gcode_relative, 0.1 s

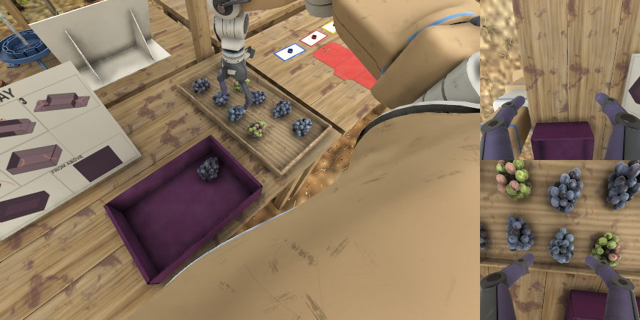R 479 -369 94, 0 0 -100, -99 -12 0, 78, tips 0 -48 146, 0 47 147. L 301 322 191, 0 0 -100, 100 2 0, 111, tips 0 64 146, 0 -63 147. Base. Head -40 59. Camera 70 -43 585, 38 -33 -86, -65 -76 0

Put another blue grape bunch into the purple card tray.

T1 G91 G1 X-2.1 Y2.1 Z-16.3 A0.4 B-0.3 C-1.0 S71.6
T1 M100 (thumb) 0.0 6.7 0.0
T1 M100 (index) 0.0 -4.4 0.0
T2 G91 G1 X0.0 Y0.0 Z0.0 A0.0 B0.0 C0.0 S111.0
